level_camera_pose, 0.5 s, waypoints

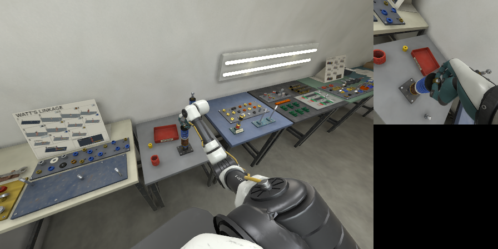R -14 562 576, 1 100 0, -68 1 73, 4, tips 17 33 106, 18 60 108, 6 43 66, -9 40 59, -21 40 53. Base. Head -32 43. Camera 807, 0 68 73, 100 0 0
R497640394501600500432501573004t500500500i500500500m500500500r500500500l500500500 B500500500 E500500

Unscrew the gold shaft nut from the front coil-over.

R496640395500600500401500484000t501509496i502490495m500501498r499502497l500502497 E501500
